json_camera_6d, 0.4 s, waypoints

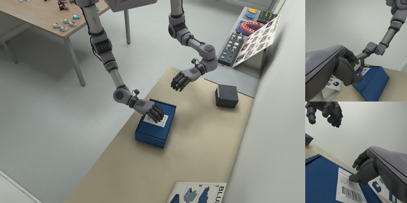R 35 78 999, 63 70 35, 62 -18 -76, 22, tips 16 26 126, 22 63 125, 5 63 126, -12 63 121, -32 64 110. L 126 -81 1039, -56 74 38, 62 6 78, 34, tips 15 -22 124, 23 -72 125, 5 -72 125, -13 -72 122, -33 -72 109. Base. Camera 944, 3 -61 -79
{"right": {"position": [0.035, 0.078, 0.999], "rotation": [0.469, -0.693, 0.547, 0.621, -0.182, -0.762], "gripper": 0.022, "thumb": [0.016, 0.026, 0.126], "index": [0.022, 0.063, 0.125], "middle": [0.005, 0.063, 0.126], "ring": [-0.012, 0.063, 0.121], "little": [-0.032, 0.064, 0.110]}, "left": {"position": [0.126, -0.081, 1.039], "rotation": [-0.555, -0.672, 0.491, 0.619, 0.060, 0.783], "gripper": 0.034, "thumb": [0.015, -0.022, 0.124], "index": [0.023, -0.072, 0.125], "middle": [0.005, -0.072, 0.125], "ring": [-0.013, -0.072, 0.122], "little": [-0.033, -0.072, 0.109]}, "base": [0.000, 0.000, 0.000]}

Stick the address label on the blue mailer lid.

{"right": {"position": [0.056, 0.087, 0.998], "rotation": [0.469, -0.693, 0.547, 0.620, -0.183, -0.763], "gripper": 0.017, "thumb": [0.015, 0.030, 0.125], "index": [0.022, 0.063, 0.125], "middle": [0.005, 0.063, 0.126], "ring": [-0.012, 0.063, 0.121], "little": [-0.031, 0.064, 0.110]}, "left": {"position": [0.126, -0.080, 1.039], "rotation": [-0.555, -0.671, 0.491, 0.620, 0.060, 0.783], "gripper": 0.035, "thumb": [0.015, -0.022, 0.124], "index": [0.022, -0.071, 0.125], "middle": [0.005, -0.071, 0.125], "ring": [-0.013, -0.072, 0.122], "little": [-0.034, -0.072, 0.109]}, "base": [0.000, 0.000, 0.000]}
